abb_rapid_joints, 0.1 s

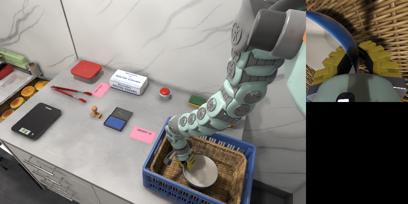R joints 63 -1 -14 10 -50 -23 77, 329 -14 57, -42 10 -90, 87 -24 -43, 4. Torso joints 910. Camera 296 471 949, 27 -63 -73, -91 -41 1
MoveAbsJ [63.2,-1.3,-13.8,10.1,-50.4,-22.8,77.4], vmax, fine, tool0;
g_MoveTo 4.0;
Set_torso [909.9];

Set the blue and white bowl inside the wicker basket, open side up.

MoveAbsJ [63.5,-1.4,-13.5,10.0,-50.0,-22.5,76.7], vmax, fine, tool0;
g_MoveTo 25.9;
